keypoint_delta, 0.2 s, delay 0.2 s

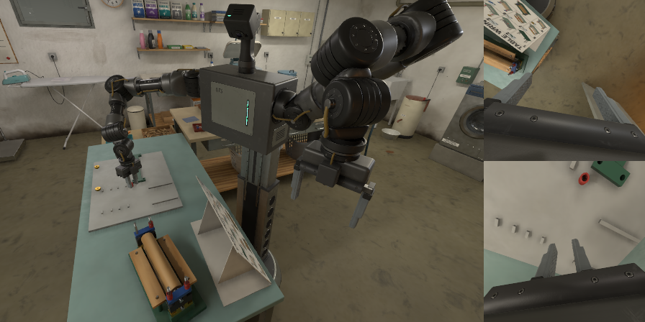R -515 740 955, 1 100 0, 43 0 90, 28. L 176 311 353, 0 100 0, 79 0 -61, 110. Base. Camera 1668, 2 52 85, 100 -5 0

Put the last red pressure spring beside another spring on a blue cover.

R446536586486501510511501492 L500501500 B500500500
